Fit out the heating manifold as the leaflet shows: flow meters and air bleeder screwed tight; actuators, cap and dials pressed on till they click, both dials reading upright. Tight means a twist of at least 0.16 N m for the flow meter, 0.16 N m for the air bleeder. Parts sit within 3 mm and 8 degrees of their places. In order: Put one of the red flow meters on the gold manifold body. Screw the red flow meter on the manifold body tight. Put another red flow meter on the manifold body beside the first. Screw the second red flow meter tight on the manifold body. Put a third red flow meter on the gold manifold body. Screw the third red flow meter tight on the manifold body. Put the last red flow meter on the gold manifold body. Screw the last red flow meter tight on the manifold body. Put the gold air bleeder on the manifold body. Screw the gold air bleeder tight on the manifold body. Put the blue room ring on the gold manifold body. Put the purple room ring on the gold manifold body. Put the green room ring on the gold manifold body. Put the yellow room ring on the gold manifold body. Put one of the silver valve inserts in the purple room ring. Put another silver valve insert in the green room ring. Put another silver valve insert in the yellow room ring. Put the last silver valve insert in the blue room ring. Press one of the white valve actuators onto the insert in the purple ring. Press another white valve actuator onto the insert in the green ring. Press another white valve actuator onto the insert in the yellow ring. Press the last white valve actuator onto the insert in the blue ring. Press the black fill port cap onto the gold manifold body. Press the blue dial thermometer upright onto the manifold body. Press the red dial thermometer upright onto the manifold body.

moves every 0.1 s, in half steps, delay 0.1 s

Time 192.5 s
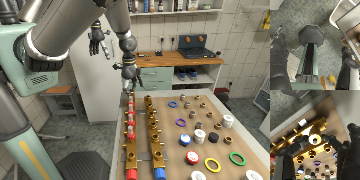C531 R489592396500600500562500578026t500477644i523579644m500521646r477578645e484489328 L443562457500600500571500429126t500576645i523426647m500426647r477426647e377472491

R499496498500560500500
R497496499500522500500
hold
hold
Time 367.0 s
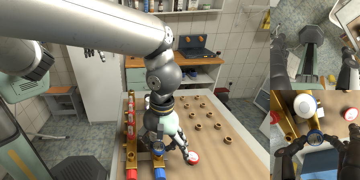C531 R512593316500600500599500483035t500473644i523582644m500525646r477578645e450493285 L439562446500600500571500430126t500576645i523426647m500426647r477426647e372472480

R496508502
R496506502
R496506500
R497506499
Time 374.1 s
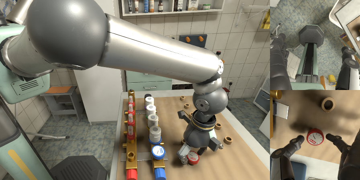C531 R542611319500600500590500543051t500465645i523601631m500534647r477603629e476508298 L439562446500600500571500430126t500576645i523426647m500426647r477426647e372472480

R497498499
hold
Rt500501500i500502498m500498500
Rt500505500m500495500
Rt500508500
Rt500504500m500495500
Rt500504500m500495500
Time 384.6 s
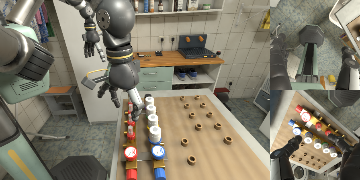C531 R488564326500600500434500575061t500459645i523602629m500539646r477600632e426480286 L439562446500600500571500430126t500576645i523426647m500426647r477426647e372472480

hold
hold
hold
hold
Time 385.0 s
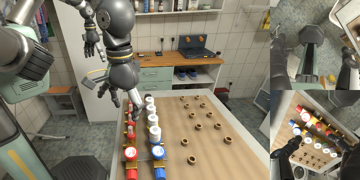C531 R488564326500600500434500575061t500459645i523602629m500539646r477600632e426480286 L439562446500600500571500430126t500576645i523426647m500426647r477426647e372472480

done
